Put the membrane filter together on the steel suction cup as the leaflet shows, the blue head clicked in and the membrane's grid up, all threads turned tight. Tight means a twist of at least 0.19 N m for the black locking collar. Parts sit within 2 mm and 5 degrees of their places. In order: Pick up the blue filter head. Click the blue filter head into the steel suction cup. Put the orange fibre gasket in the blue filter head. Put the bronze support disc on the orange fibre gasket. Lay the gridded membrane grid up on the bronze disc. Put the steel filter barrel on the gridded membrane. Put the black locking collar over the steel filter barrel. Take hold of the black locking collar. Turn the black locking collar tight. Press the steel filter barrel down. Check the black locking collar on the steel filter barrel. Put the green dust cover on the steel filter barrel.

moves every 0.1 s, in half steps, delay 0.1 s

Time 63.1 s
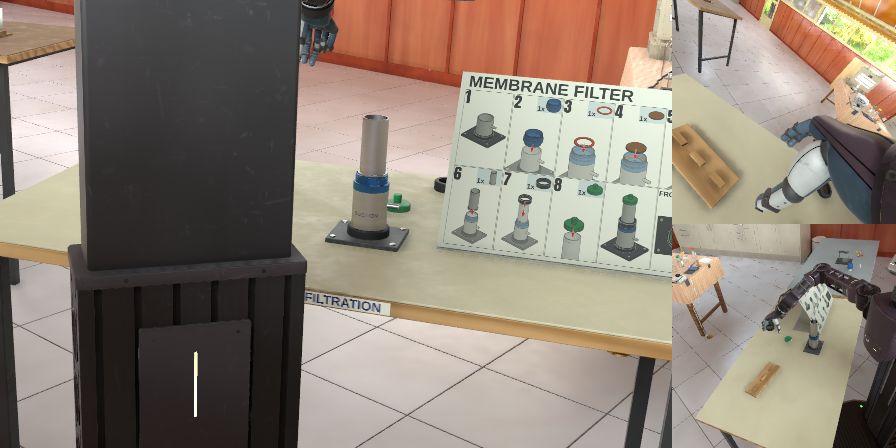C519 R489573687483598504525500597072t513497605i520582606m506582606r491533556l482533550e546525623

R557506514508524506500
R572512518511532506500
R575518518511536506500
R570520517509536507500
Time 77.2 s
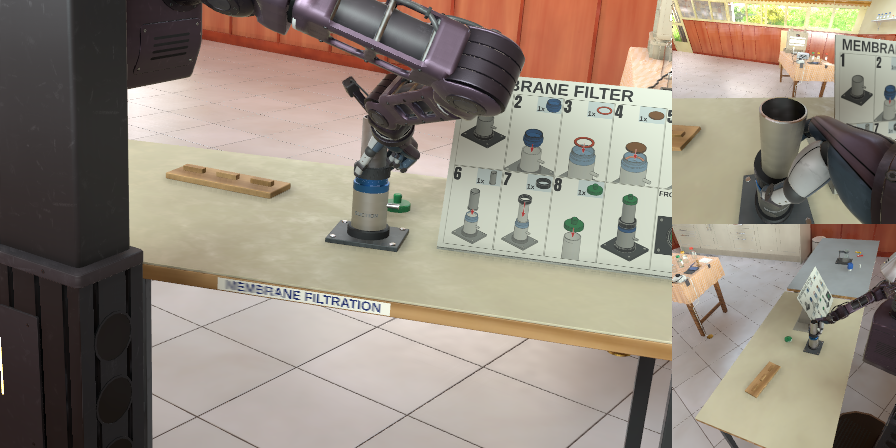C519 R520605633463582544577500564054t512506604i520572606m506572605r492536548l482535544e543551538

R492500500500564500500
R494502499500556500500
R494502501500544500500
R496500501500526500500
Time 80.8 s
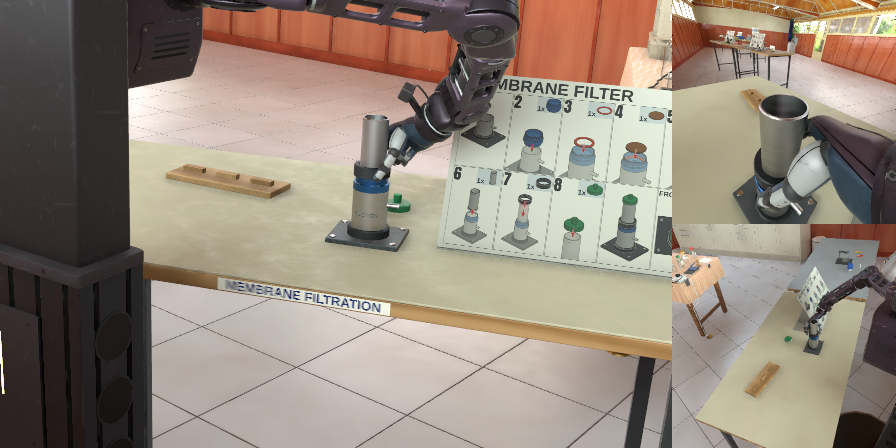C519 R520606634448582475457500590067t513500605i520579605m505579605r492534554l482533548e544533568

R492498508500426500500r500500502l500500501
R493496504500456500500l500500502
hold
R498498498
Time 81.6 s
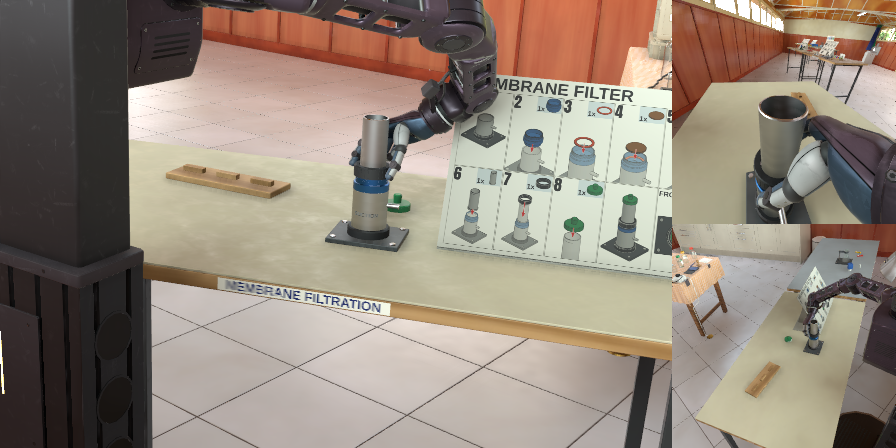C519 R520606634456582463435500576065t513500605i520578606m505578605r492534555l482533550e538537581

R500498498500518500500i500489500m500488500
R499498496500534500500t500502500i500496500m500495500
R501498494500560498500t501502500i499500500m500499500
R502498491500582498500t501508500i499498500m500497499r500500498l500500498
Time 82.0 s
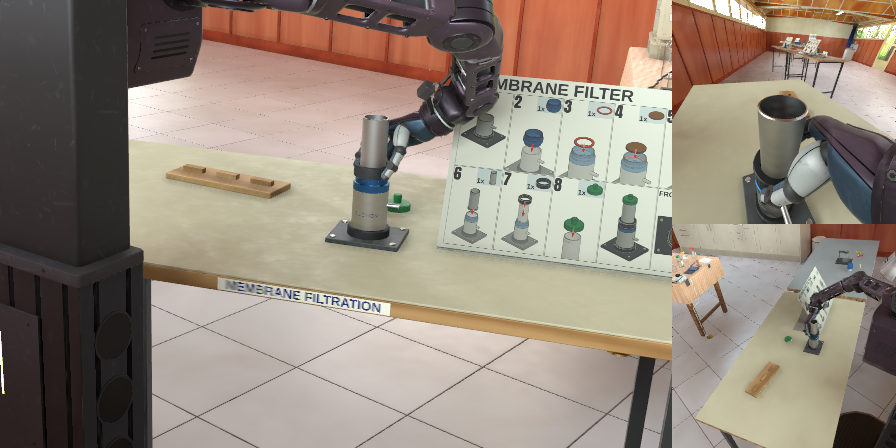C519 R520606634447582478462501593056t512503605i520572606m506572606r492534555l482533550e543534572

R502498489502592500500t502514500i499496500m500494499
R500500490502596500500r500500497
R496498493502596500500t501513500i500493500m499492499l501500498
R494498493502596502500r499500498e507480457
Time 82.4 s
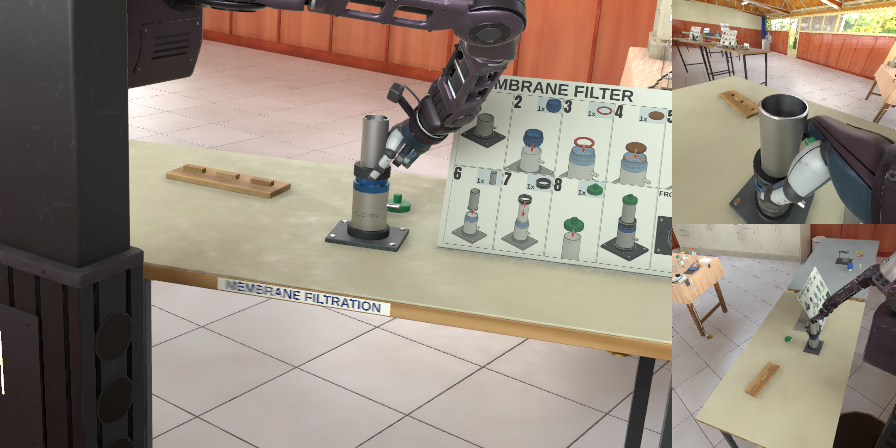C519 R520606633445582517529499596054t512505605i520571606m505571605r492534552l482533547e548529555

R492498493500594502500r499500498l501500498e502514463
R492500493498594500500i500495500r500500498l500500498e497546470
R492500492498594498500t503515500m500494499r500500498e492560493
R490500494500592500500e488558527
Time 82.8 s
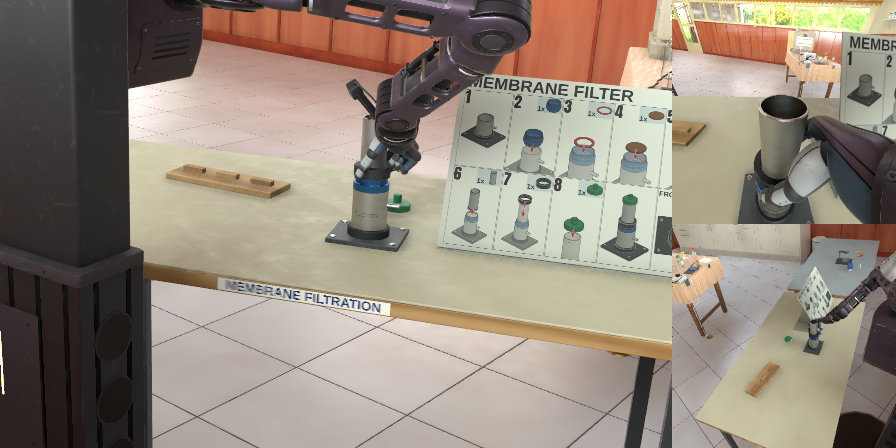C519 R520606633468582547582500557054t512505605i520571606m505571606r492534550l482533545e547535550

R489500496500576500500t502514499r500501498l500501498
R491500498500556500500
R494500499500530500500
R496498501502512500500
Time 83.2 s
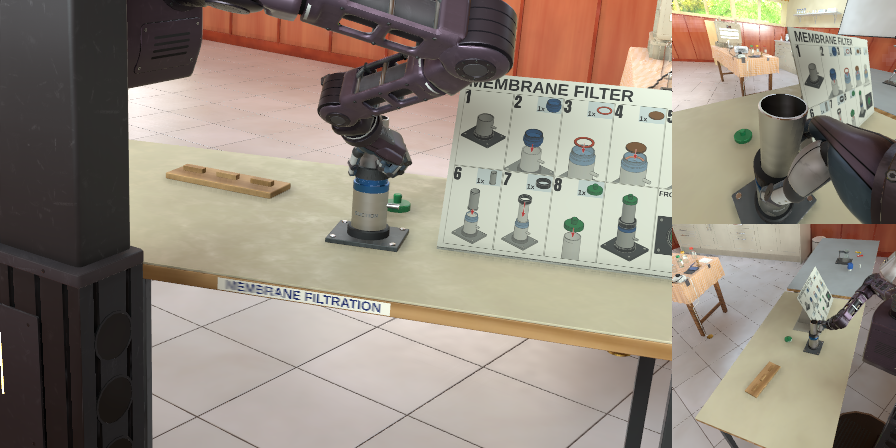C519 R520606632484582555596501526054t512506605i520572606m505572605r492535548l482534544e545542557

R496498501t502512499i499494499m500492498r500501499l500501499
hold
Rt501509500i499495500m500494499
R496498501500498500500t500503500i500499500m500498500
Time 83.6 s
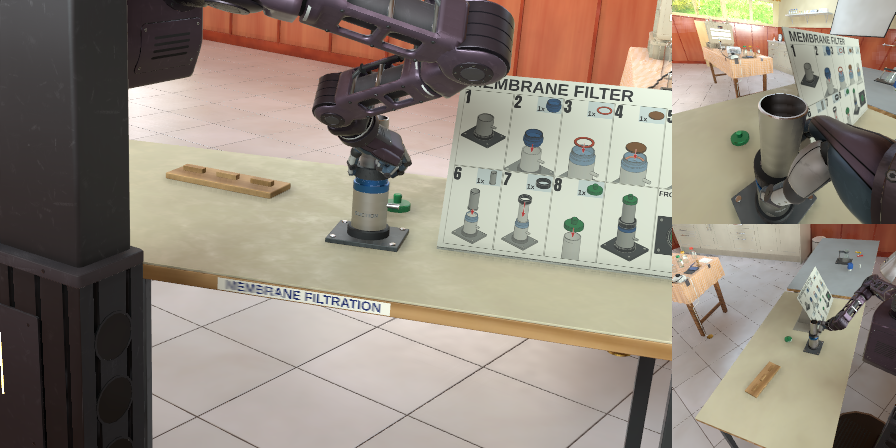C519 R520606633485582556597500525054t512505604i520571605m505572605r492536547l482535543e545543558

R498498500500494500500t500499500i501501500m500501500r500499501l500499501
R498498502500482500500t500497500i501503500m500503500
R500498502500464500500t500495500i500505500m500505500
R505500503500432500500t500495500i500506500m500507500r500499502l501499502e515460448
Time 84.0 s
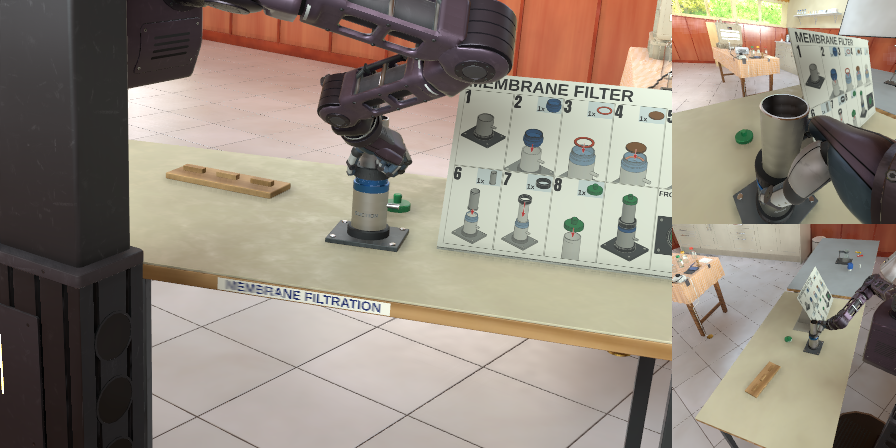C519 R520606633478582553592500538061t512502604i521575605m505575605r492535548l482534544e546541554

R507500505500404498500t500497500m500505500r500498503l501498503
R505500505500390500500i500502500m500502500r500499505l500499504
R504498507500386500500l500500503
R504496509500386500500r500501503l500500502e497448570
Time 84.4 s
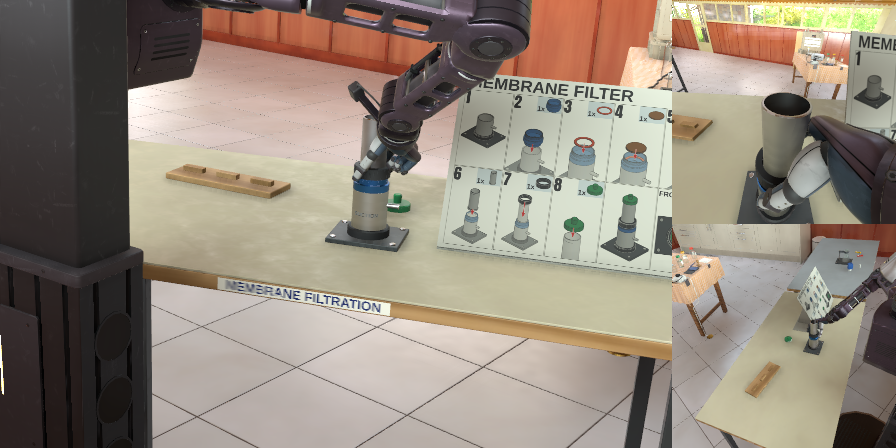C519 R520606633448582525543500590068t512499604i520579605m505580605r492533553l482533548e548530551

R503494512502386500500r500500502e489476588
R500498508498388500500l500500501e479518593
R500498508498390500500l500500501e467538601
R497498505498406498500
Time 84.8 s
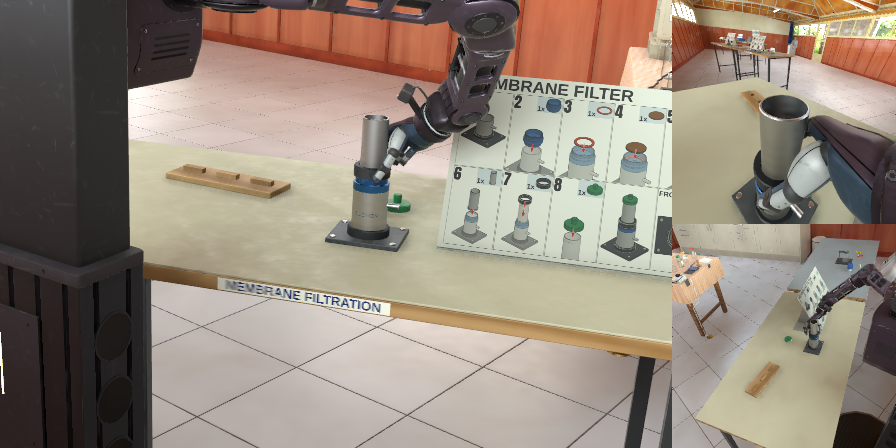C519 R520606634446582480465499594068t512499604i520579605m505580605r492533555l482532549e544531570

R493500504500426500500
R492498502500458500500
R496498501500484500500
R498498498
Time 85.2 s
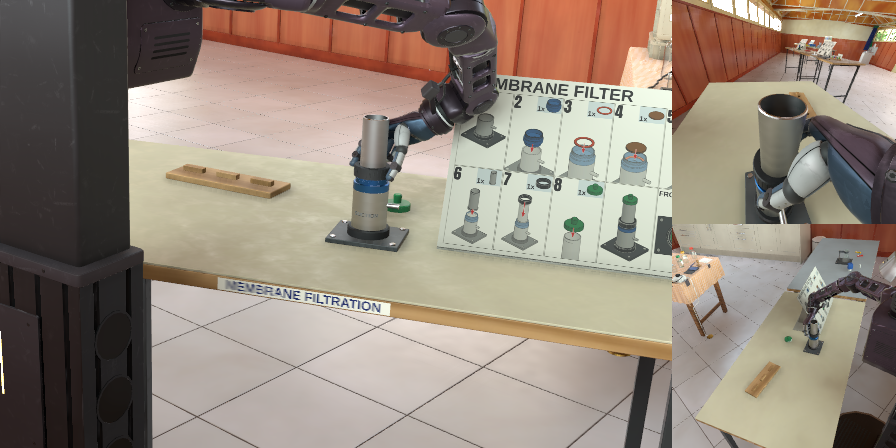C519 R520606634456582463435500576068t512499604i520579605m505580605r492533555l482532549e538535582

hold
hold
hold
Rt501512500i500488500m500488500
R498500498500506498500
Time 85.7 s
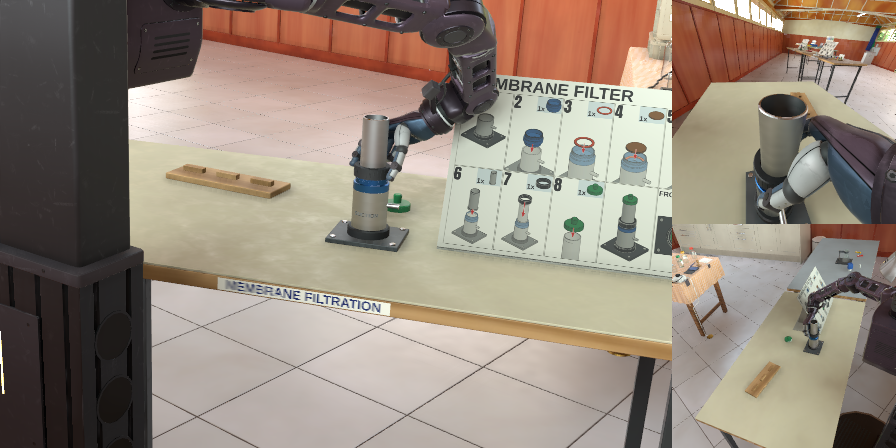C519 R520606634456582463435500576056t513504605i520573606m505573605r492533555l482532549e538535582

R498500498500518500500t500511500i499489500m500489500
R499498496500534500500t500502500i499502500m500501500
R501498494500560500500t501508500i499500500m500500499r500501499l501501499
R502500491500582500500t502513500i499497500m500497499r500500497l501500498
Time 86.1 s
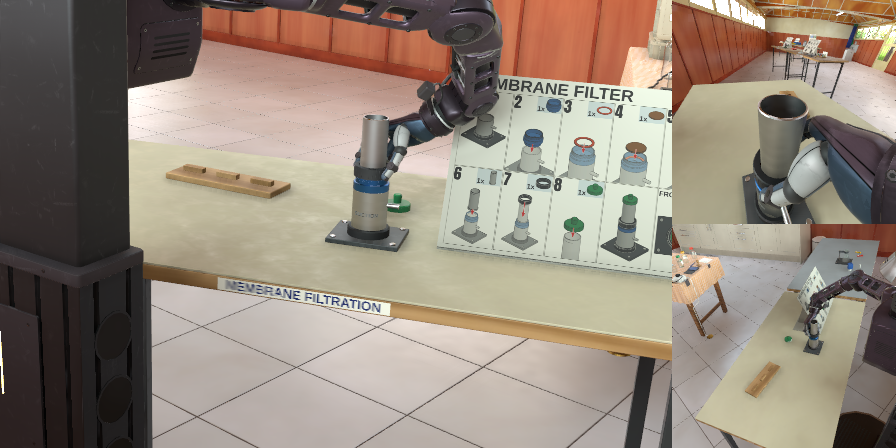C519 R520606634449582474456500590056t512504604i520573606m505572605r492534555l482533549e543532573

R500500490500592500500l501500498
R496498491500594500500t502514499i500493499m500493499r500500498l500500498
R494498493500596500500t501513499r500500498l500500498
R492500493502596500500r500500498
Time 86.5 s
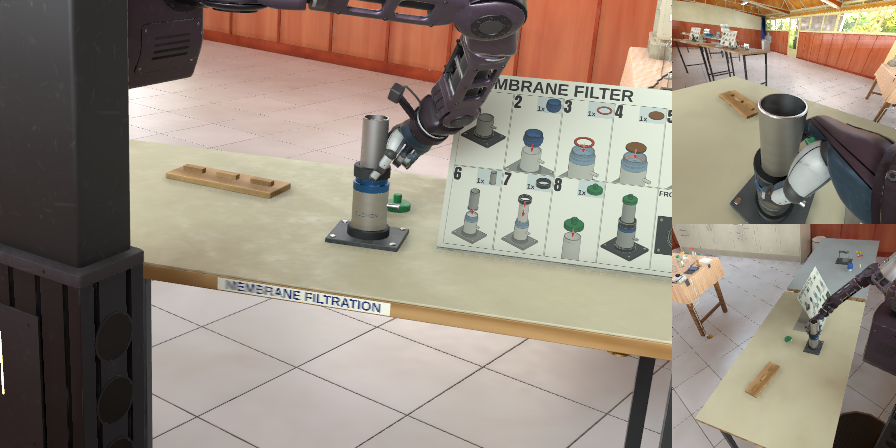C519 R520606633444582512521500598053t512506604i520572605m505572605r492534552l482533547e548528556

R492498493502594500500t503514499i499494500r500500498l500501498
R490498494500592500500e497550466
R491500496500592498500r500500498l500501498
R491500496500590498500
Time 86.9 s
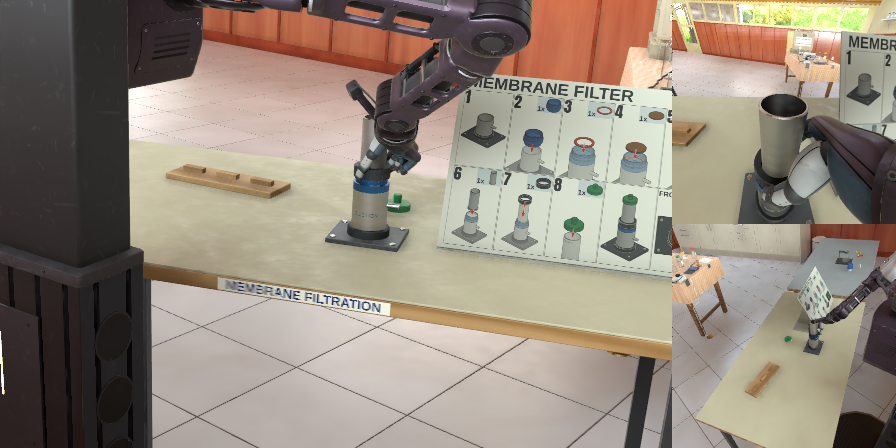C519 R520606633464582544578500563053t512506604i520572605m505572605r492534550l482534544e547536549

R489500498500576500500
R490500500500558500500r499501499l500501499
R494498501500530500500
hold
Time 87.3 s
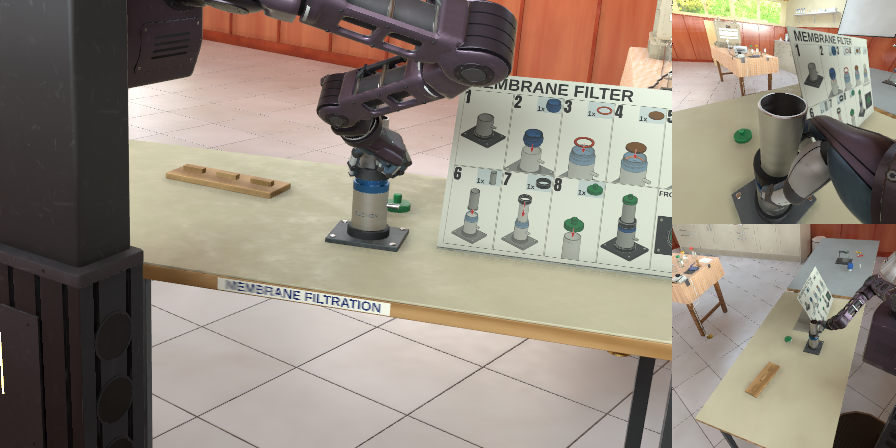C519 R520606632485582555597501526053t512506604i520572605m505572605r491534548l482535543e545543557

hold
Rt502510500i500495500m500495500r500501499
R497498503502494498500t501503500i500498500m500498500r500501500e502492502
R499500504502482500500t500499500i500501500m500501500r500499500
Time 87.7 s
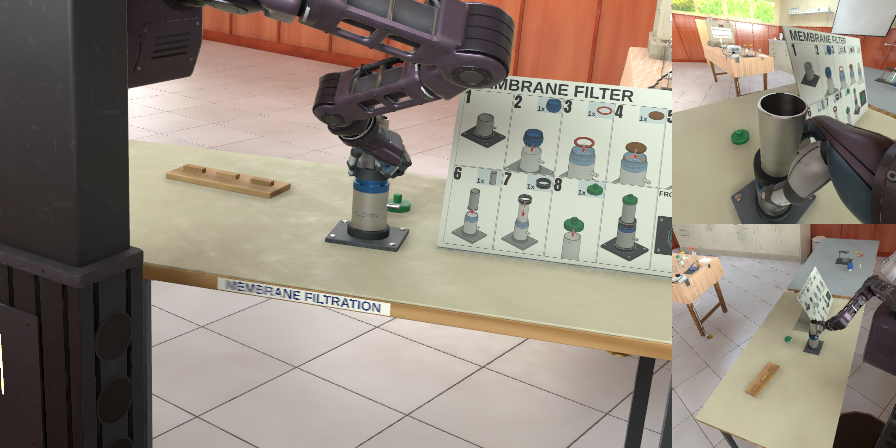C519 R520606632484582555596500529055t512505604i520573605m505573605r491535548l482535543e545543557

R501500504500464500500t500497500i500503500m500503500r500499500
R503500503498434500500t500495500i500505500m500505500
R505500505500404500500t501494500i500506500m500506500r500500502l500499503e514448452
R507498505500390500500t501496500i500504500m500504500r500501504
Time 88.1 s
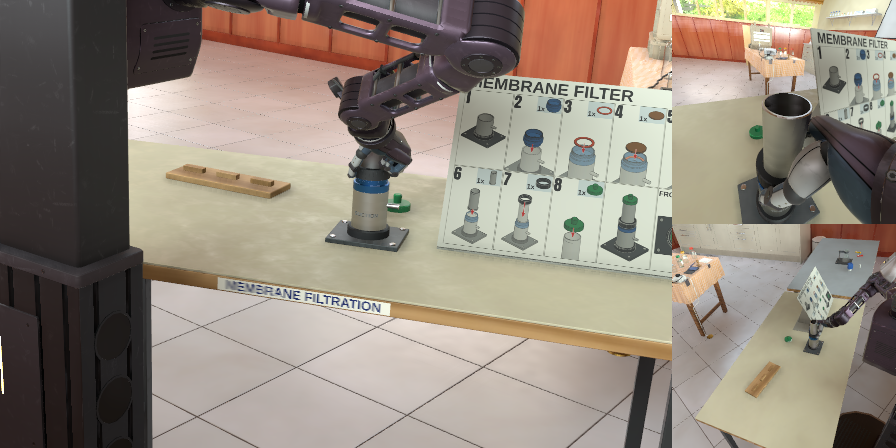C519 R520606633458582539568500573066t512500604i520579605m505579605r492534549l482534544e547536549

R506498507500386500500i500501500r500500504l500498505
R505496511502386500500l500500503
R503494512502388500500t500501500r500500502l500500502
R500496510500388500500r500500502l500500501
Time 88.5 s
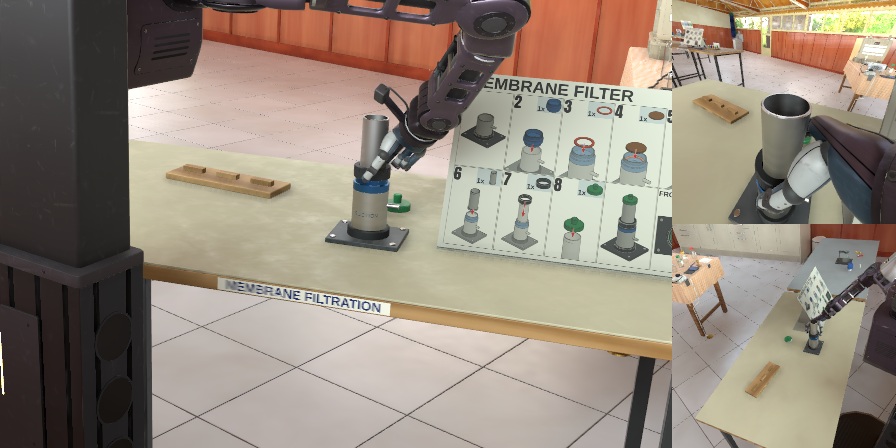C519 R520606634443582504505499600068t513499604i520579605m505579605r492534552l482534548e547526561

R498498509498388498500e468548597
R495500507498404498500r500500502l501500501e463562582
R498502500496428499500
R494498501498458500500
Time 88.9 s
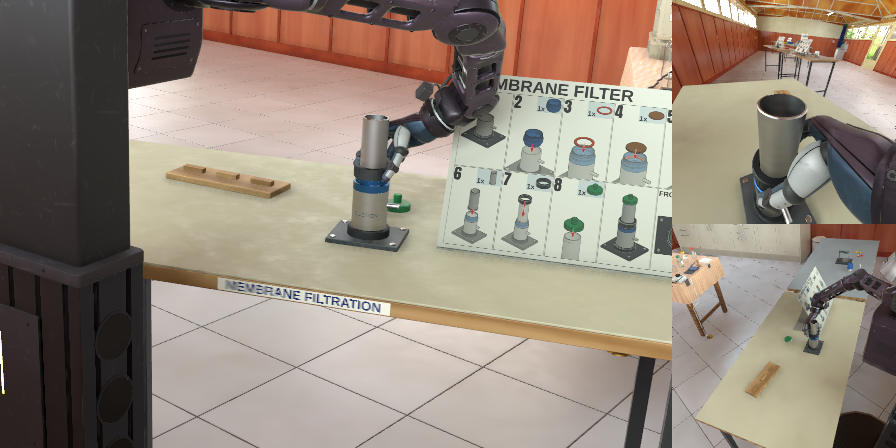C519 R520606634454582466440500580067t513500604i520579605m505579605r492534555l482533549e540535579

Rr500500501l500499501
hold
hold
hold
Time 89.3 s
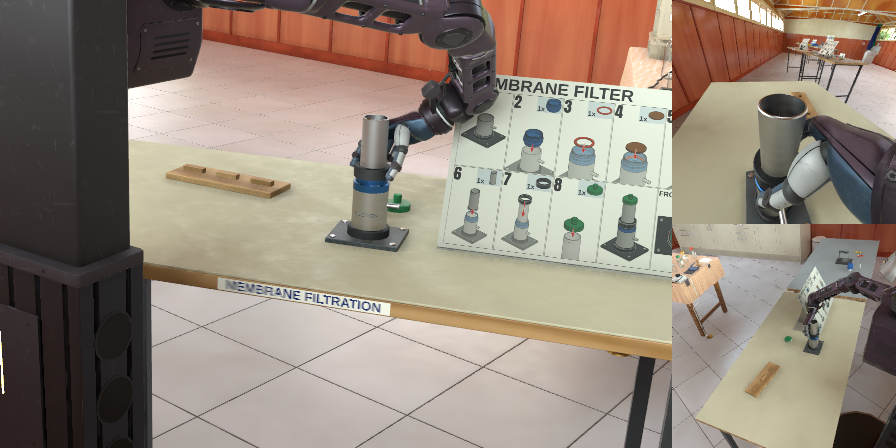C519 R520606634456582462435500576067t513500604i520579605m505579605r492534555l482532550e538536582

R496500501500502500500t500507500i500494500m500494500
R498500498500506500500t500513500i500488500m500488500
R499498496500518500500i500488500m500488500
R499498496502534500500t500502500i500501500m500502500
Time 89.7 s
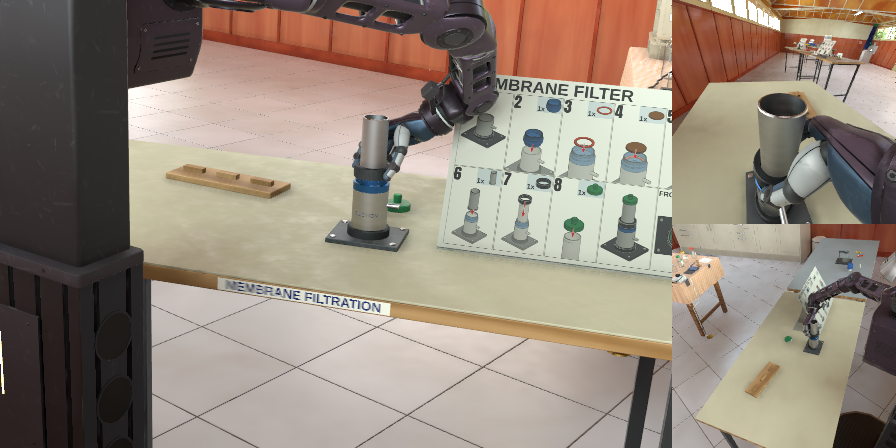C519 R520606634454582465439500579054t512505604i520572605m505572606r492534556l482532550e539535580

R501500494502560498500t501508500i499500500m500501499r500500498l500501498
R502500491500582500500t502513500i499498500m500498499l501500498
R500498490500592500500i499496500r500500497l501500498
R496498493500594500500t502514500i500492500m500493500l501500498
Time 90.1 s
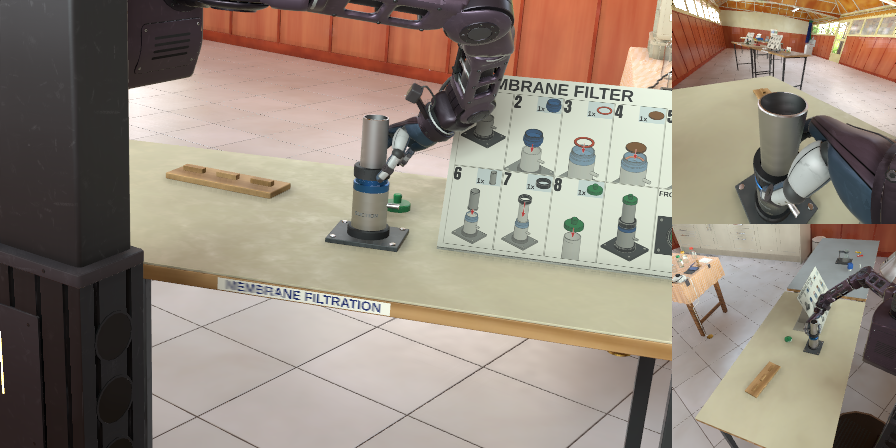C519 R520606633443582497495500600054t512507605i520574605m505573605r492534553l483533548e546530563

R495498495500596500500r500500498
R495498495502594500500t502514499r500500498l500500498
R493498495502594500500m500495499r500500498l500500498e502522461
R491500496500594500500e497548470
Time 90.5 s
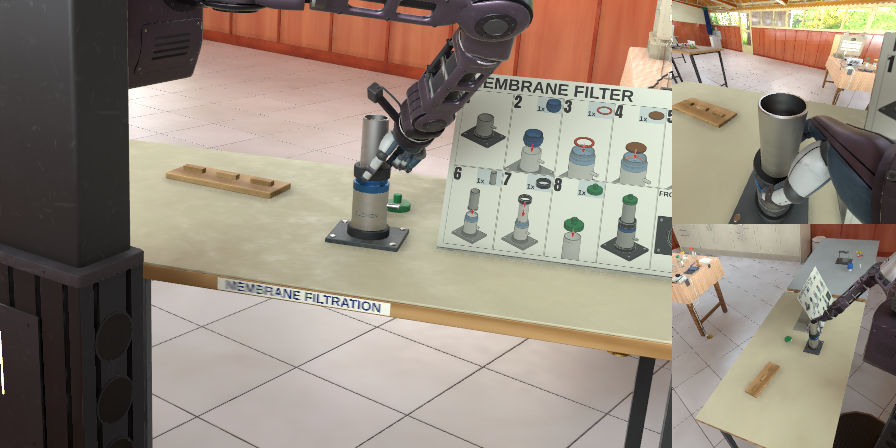C519 R520606633451582530552500585054t511505604i520571606m505571605r492534551l482533546e548529551

R490500494500594498500t504516499r500500498l500501498e492566490
R491500496500590498500e486564521
R491500498500574500500e485548542
R492498502502556500500t503514499r500501498l500501499
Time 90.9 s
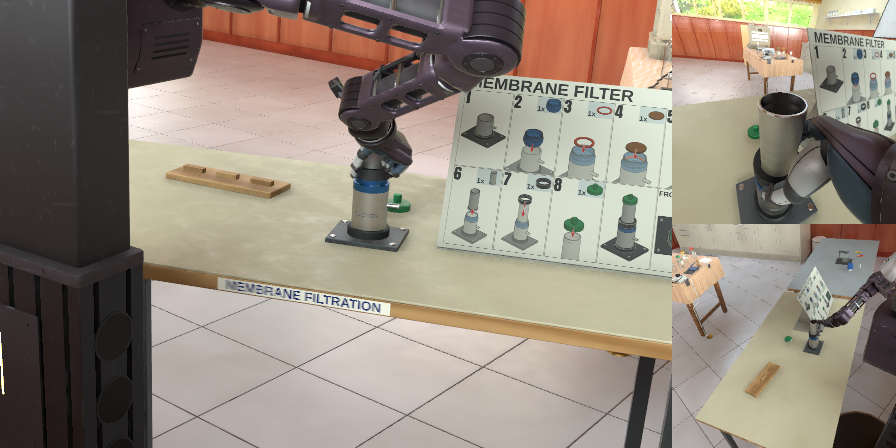C519 R520606632477582553592501538053t512506604i520572606m505572605r492534549l482534544e546541554

R494498501502530498500
hold
R497498503500502500500
Rt503514499i498493499r499501499
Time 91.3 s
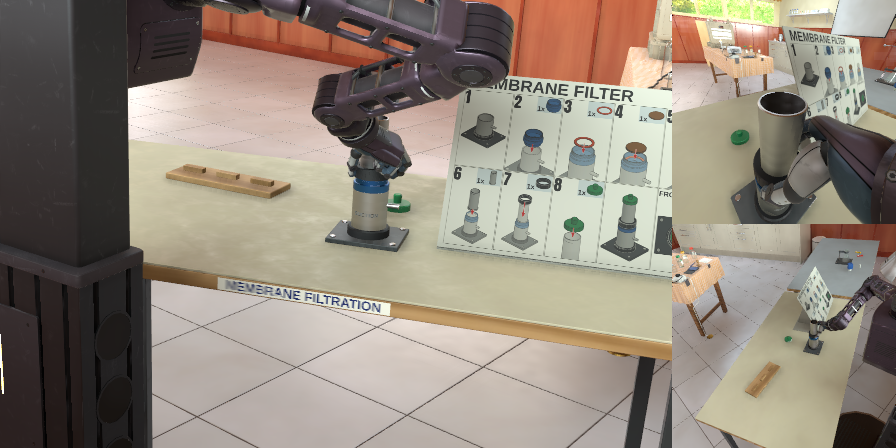C519 R520606632485582556597500525053t512506604i520572606m505572605r492535547l482535543e545544557

hold
hold
hold
R498498502500498498500t502507500i500496500m500497500
R498498502500494500500t501500500i501500500m501500500
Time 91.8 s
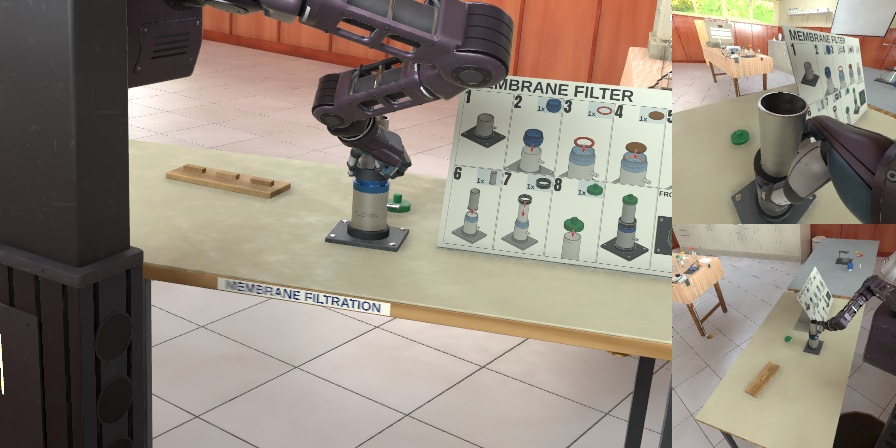C519 R520606632485582555597500526054t512506604i519573605m505572605r491535547l482535543e545544557

R500498502500482500500t500498500i500502500m500502500
R500500502500464500500t500496500i500504500m500504500
R505500503500432500500t500494500i500506500m500506500r500500501l500500501e515460448
R505500503500404500500t500495500r500499505l500499503
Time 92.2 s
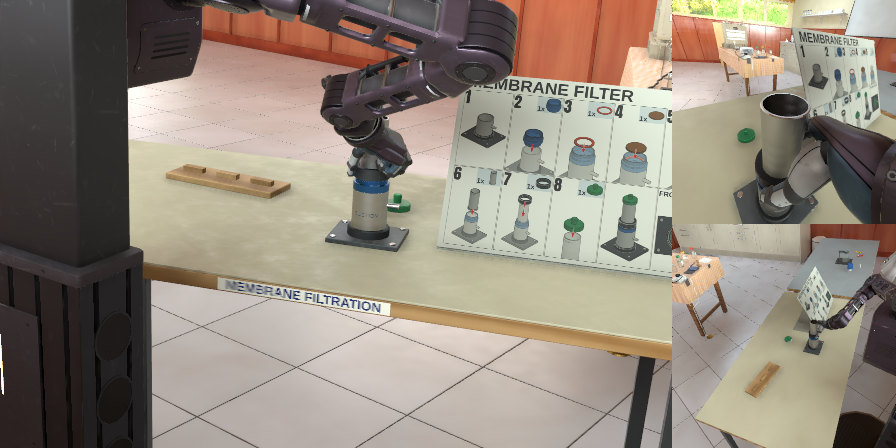C519 R519606633475582551590500544060t512503604i519576605m505575605r491535547l482535543e546539551

R505500503500392500500t501498500r500499504
R503498505500388500500l501499504
R504496509500388502500r500500502l501499503e498444574
R505494511502386500500l501499503e489472590
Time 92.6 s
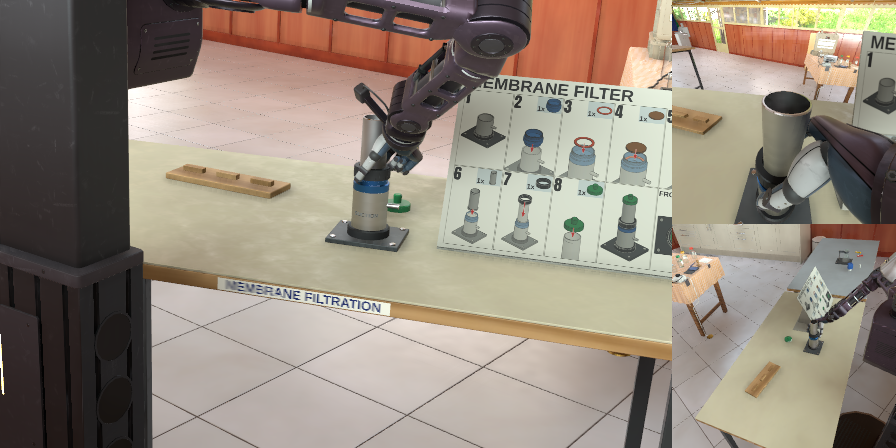C519 R520606633446582520535499594068t513499604i520579605m505579605r491534551l482533547e548528555

R502500508498384498500r500500502e478512597
R497500507498390498500r500500502e469542599
R495500505498404498500l500500501
R495500503498426500500r500500502
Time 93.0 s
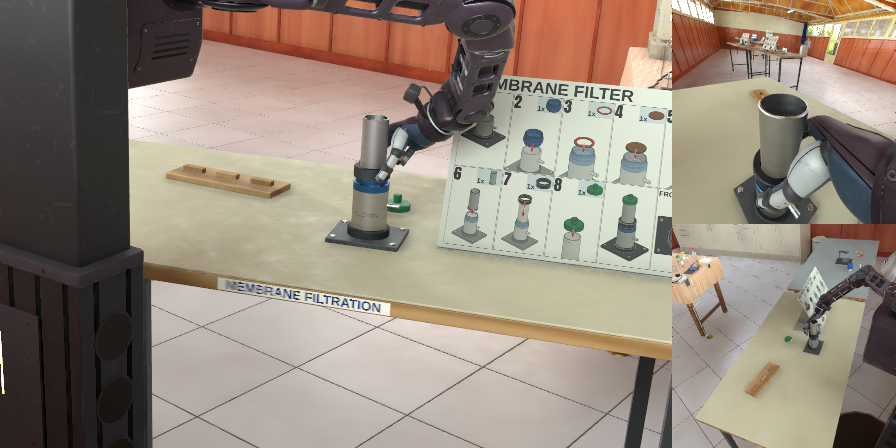C519 R520606634448582476457499590068t513499604i520579605m505579605r491534554l482533549e542533575

R495498503498456500500
hold
hold
hold
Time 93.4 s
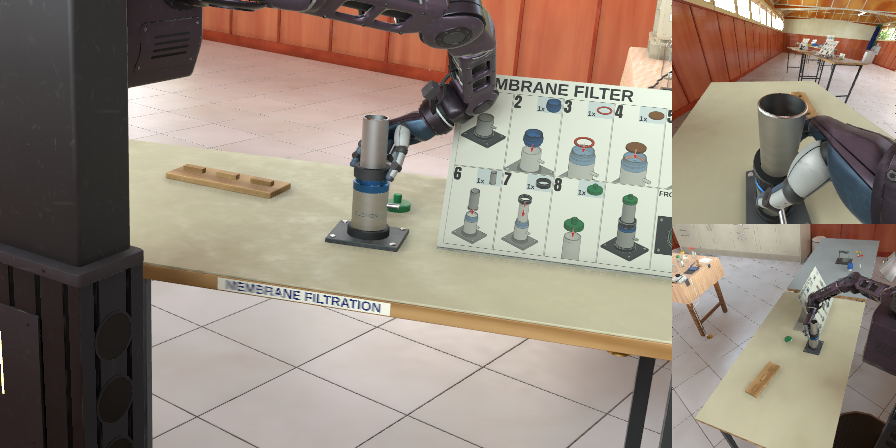C519 R520606634456582462435500576068t513499604i520579605m505579605r491534555l482533550e538536582

hold
hold
R496500499500502500500t500512500i500487500m500488500
R498500498500506500500i500486500
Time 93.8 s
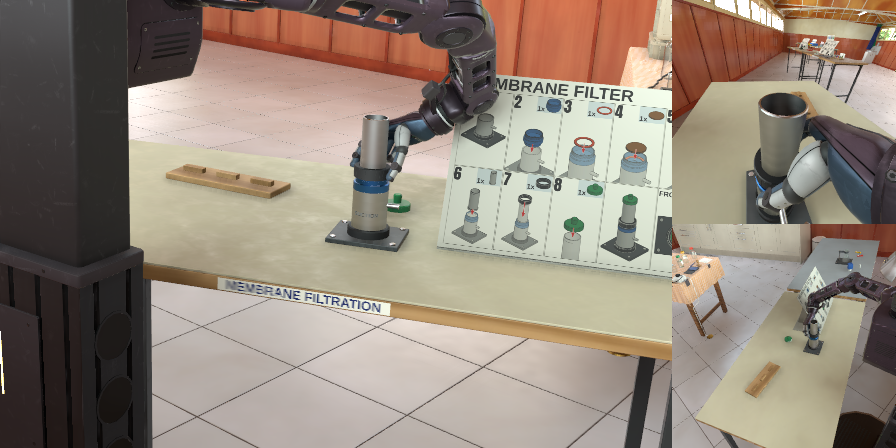C519 R520606634456582462435500576062t513502605i520576605m505577605r491534555l482533550e538536582

R500498498500518500500t500511500i500493500m500489500
R502498498502534500500t500503500i500499500m500501500
R503500493502560500500t501508500i499498500m500499499r500500498l500500498
R502500491500582500500t501513500i499495500m500497499l501500498
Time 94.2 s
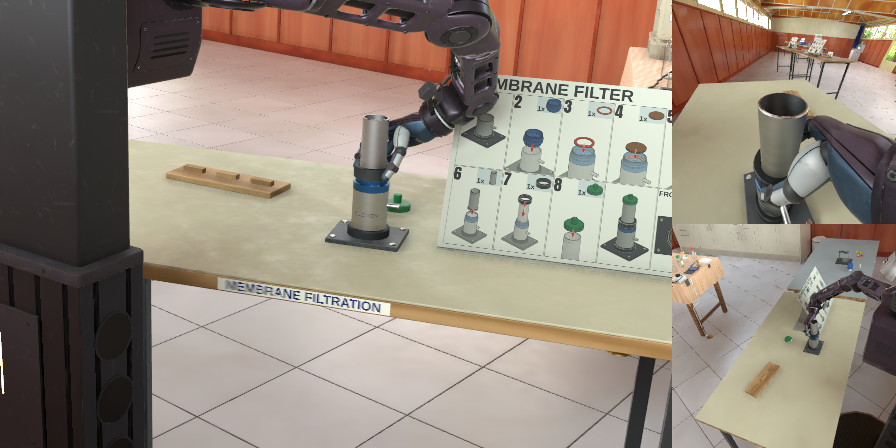C519 R520606634449582475455500590055t513505605i520573605m505573605r491534555l482533550e543533573

R500498490500592500500r500500498
R498498492500594500500t501513499i499492500m500493499r500500498l501501498
R496498493500596500500r500500498
R495498495502596500500t501513499r500500498l500500498
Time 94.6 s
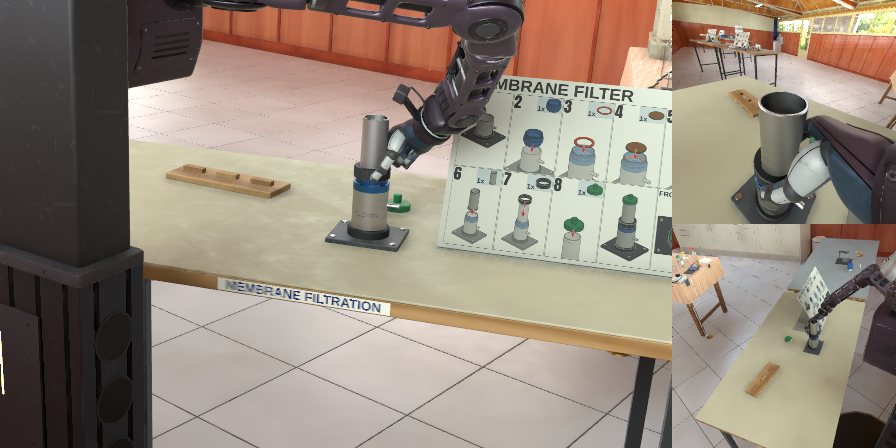C519 R520606633444582512521500598054t512506605i520572605m505572605r491534552l483533547e548528555

R493498495502594500500i500493500r500500498l500500498
R492500493500594500500e497546470
R492500493500594500500t503515500r500500498l500500498e493554497
R491500496500590498500e489558525
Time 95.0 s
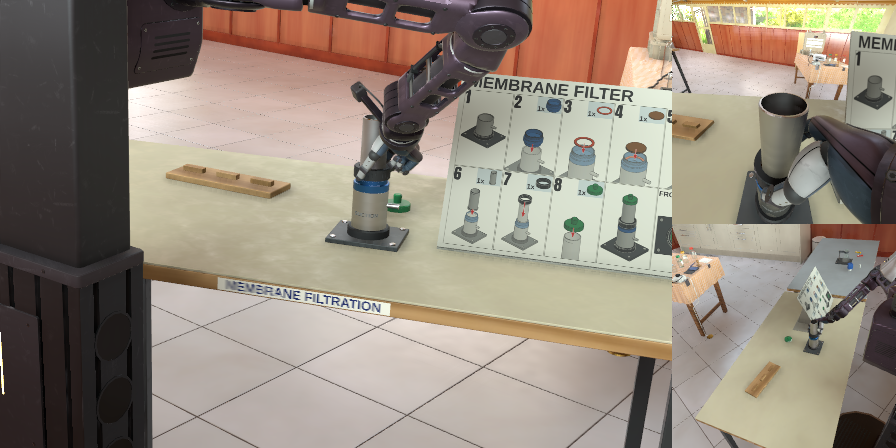C519 R520606633463582544578500563054t512506604i520572605m505572605r492534550l482533545e547535550

R491500498500576498500t502514499r500501498l500501498e485556536
R492500500500556500500
R494500501500532500500
hold
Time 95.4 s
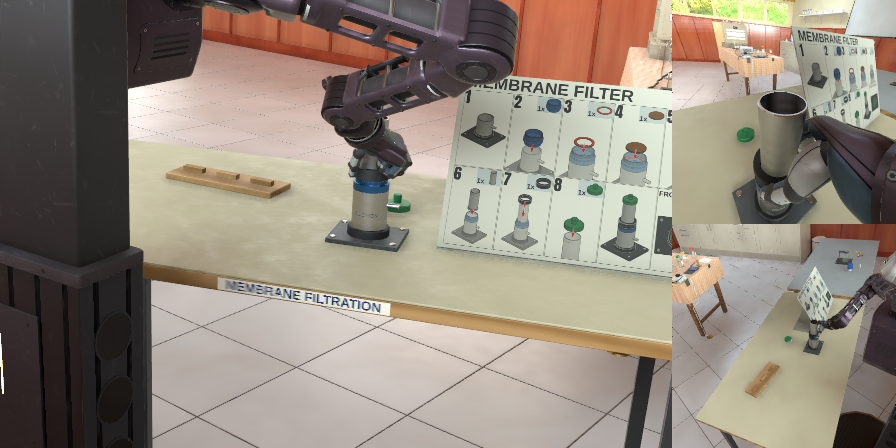C519 R520606632484582555596501528054t512506605i520572605m505572605r492535548l482534543e545544557

Rr500501499l500501500
hold
Rt502510500i499494500m500496500
R498498502500498500500t501504500i500498500m500498500
R498498502500494500500t500499500i500501500m500501500r500499501l500499500
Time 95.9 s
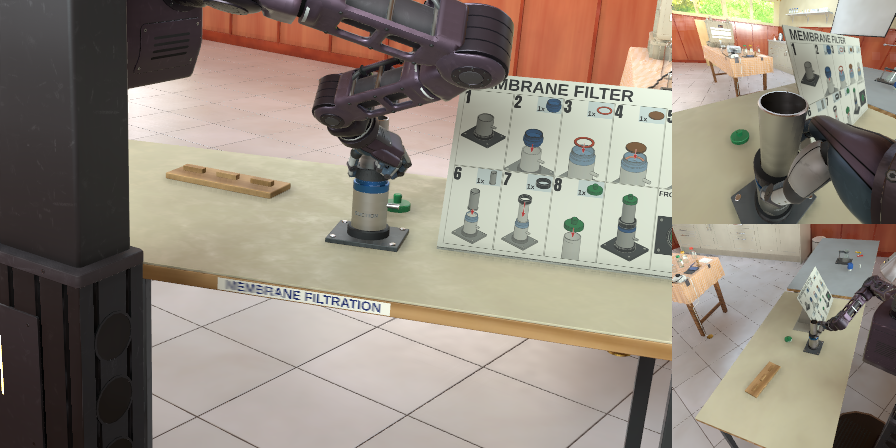C519 R520606632485582555597500526054t512506604i520572605m505572605r492536547l482535543e545544557

R498500502500482500500t500497500i500503500m500503500
R500500502500464500500t500495500i500505500m500505500
R505500503500432500500t500494500i500506500m500506500r500499503l500500501
R505500503500404500500t500497500i500504500m500504500r500499504l501499504e516446449
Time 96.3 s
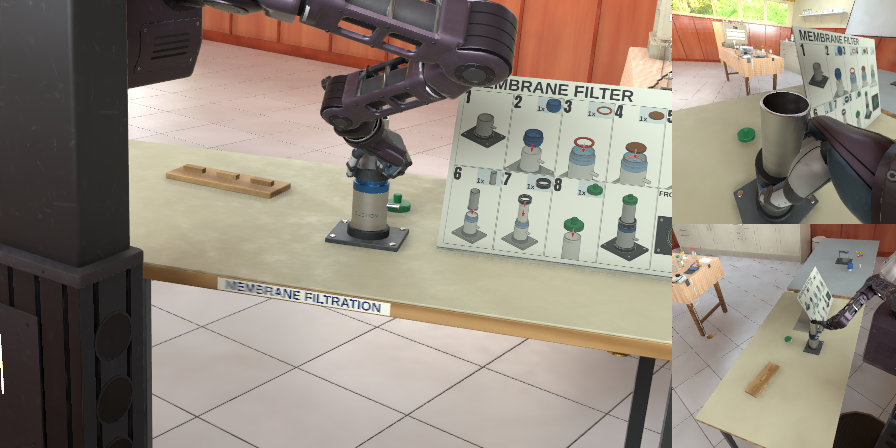C519 R520607633475582551590501544062t512501604i520576606m505576605r492535548l481534543e546540551

R505498505500392500500r500500502
R504498507502386500500r500500502
R504496509502386502500r500500502l500500501
R502494510500388500500l500500501
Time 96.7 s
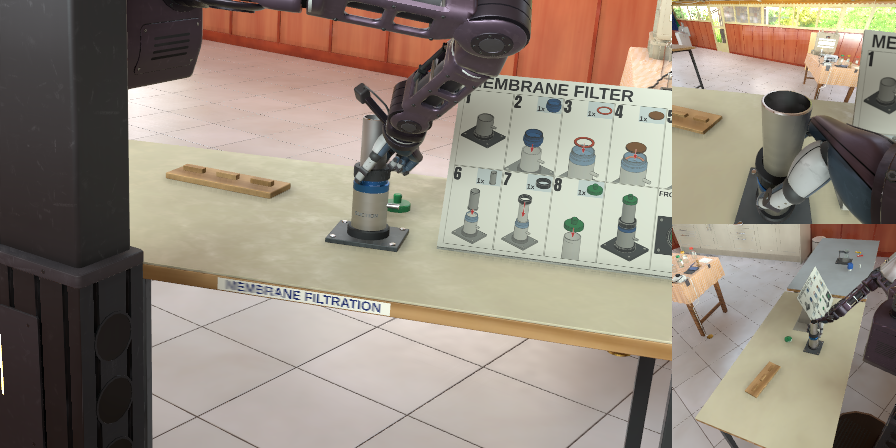C519 R520607633444582514524499597067t512499604i520579606m505579605r492534552l482533547e548528556

R500494510500386500500r500500502l500500501
R498496509498388498500l500500501
R495500505498406498500r500500502l500500501e465564575
R495498505498426500500l500500501
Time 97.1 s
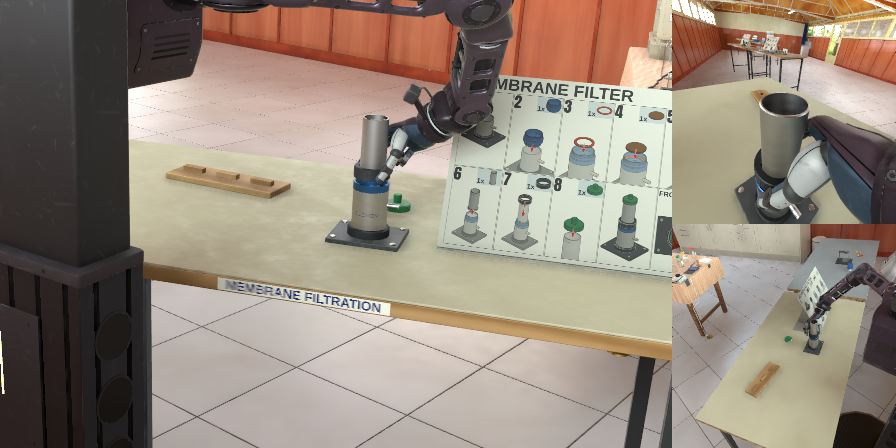C519 R519606634450582472450499587067t512499604i520579606m505579605r492534555l482533548e541531577

R500502498498458498500l500500501
hold
Rl501500501
R498498498500500500500
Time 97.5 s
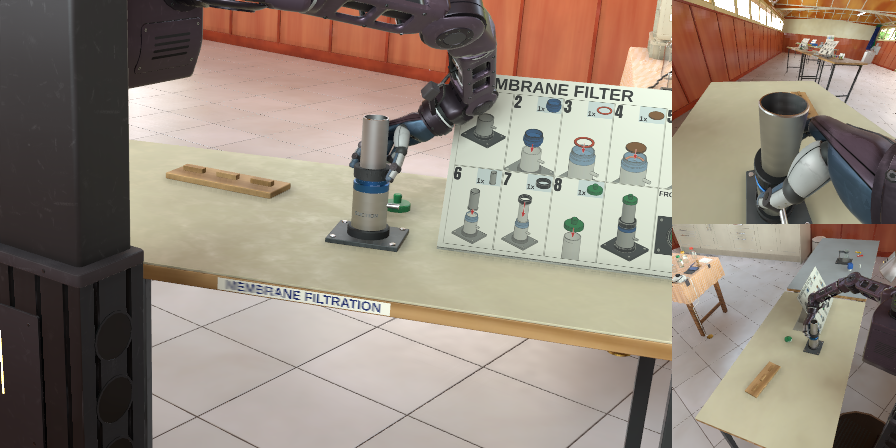C519 R520606634456582463435500576067t512499604i520579606m505579605r492534555l482533549e538536582

hold
hold
R496500501500502500500t500506500i500495500m500494500
R498500500500506500500t500512500i500489500m500488500
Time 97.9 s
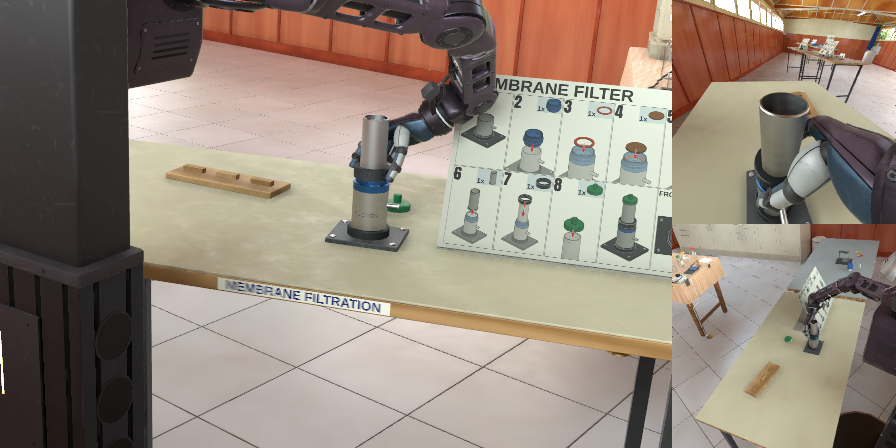C519 R520606634456582463435500576065t512501605i520578606m505578605r492534556l483533550e538536582

R500498498500518500500t500512500i500489500m500488500
R499498496500534500500t500501500i500502500m500501500
R501498494500560500500t501506500i499502500m500500499r500500499l500500499
R502498491500582500500t502511500i499499500m500497499r500500497l500500498
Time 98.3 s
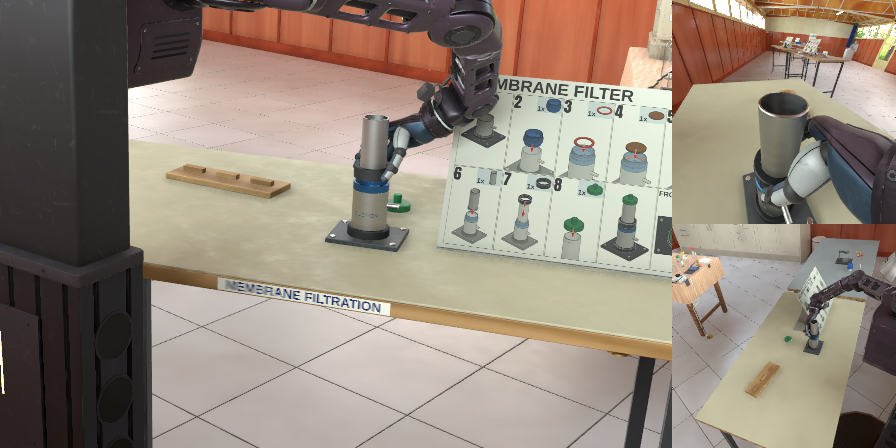C519 R520607634446582478463500593056t511505604i520574606m505573605r492534555l482533549e543533573

R500498490502592500500t502512500i499496500m500495499
R496498491502594500500t502513499i500493499m500493499l500500498
R494498493500594500500m500492499r500500498l500500498
R493498495500594500500i500494500r500500498
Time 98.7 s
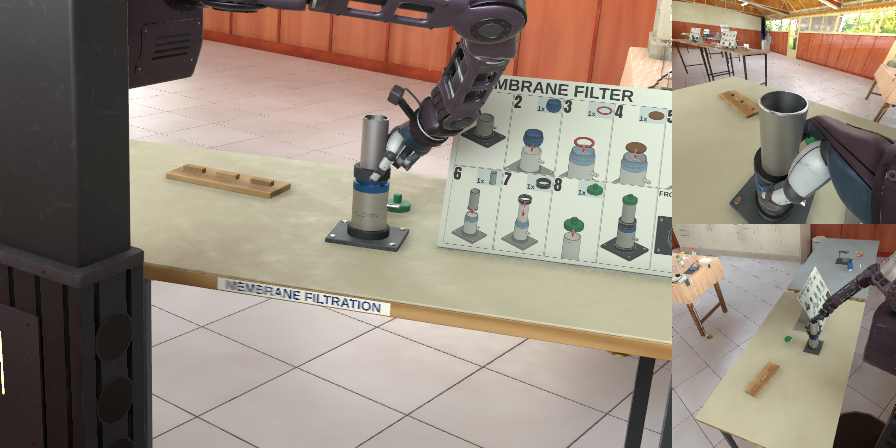C519 R520607633444582512521500598054t511506604i520572605m505572605r492534552l482533547e548529555

R493498495500594500500t502514499r500500498l500500498e501524459
R492498493500594500500r500500498
R490500494500594498500
R489500496500590498500t504514500r500500498l500501498
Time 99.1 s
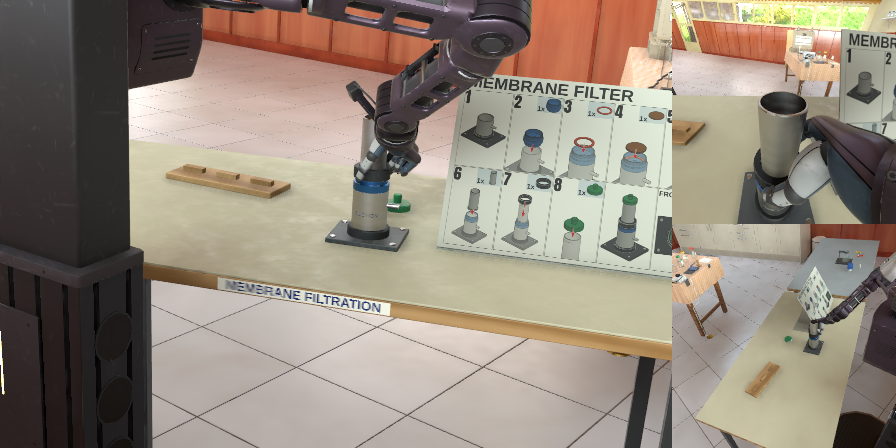C519 R520606632467582547583500556053t511506604i520572605m505572605r492534550l482533545e547535550

R491498498500576500500
R492498500502556500500
R494498501502530498500r500501499l500501499
hold
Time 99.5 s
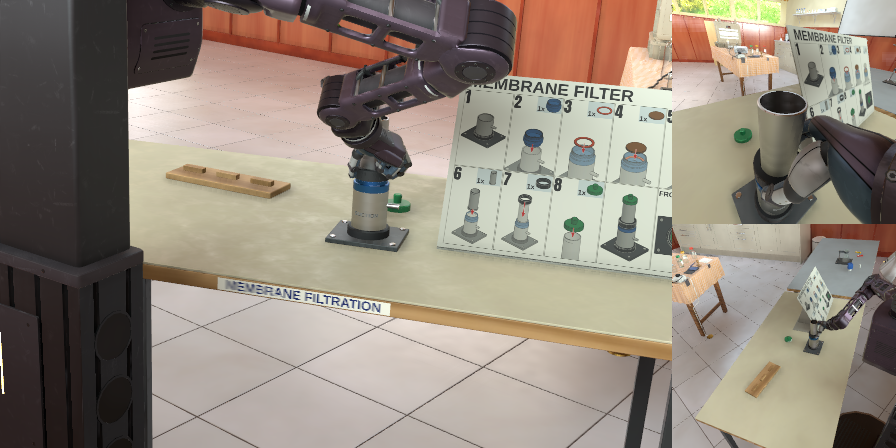C519 R520606632485582555596500526054t512506605i520572605m505572605r492534548l482535543e545543557

R497498503500502500500
hold
Rt502514499r499501499
Rt502510500i500496500m500495500
R496498501500498500500t501503500i500499500m500498500r501500500
R498498502500494500500t500499500i500501500m500501500r501499501
